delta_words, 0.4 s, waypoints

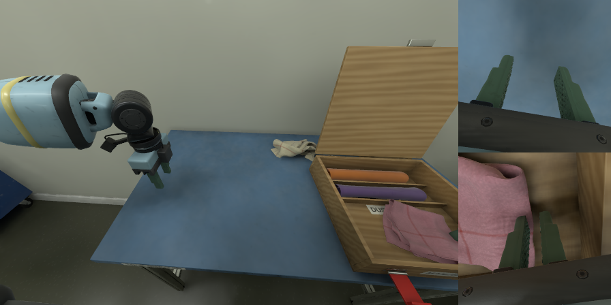R 598 420 148, -4 100 0, 100 4 -5, 13. L -195 355 287, 0 100 0, 8 0 100, 46. Base. Head 5 42. Camera 450, 0 67 74, 100 0 0

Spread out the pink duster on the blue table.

R right 9 up 4 near 1 tipnear 1 tipright 2 L right 0 tipaway 0 E500500
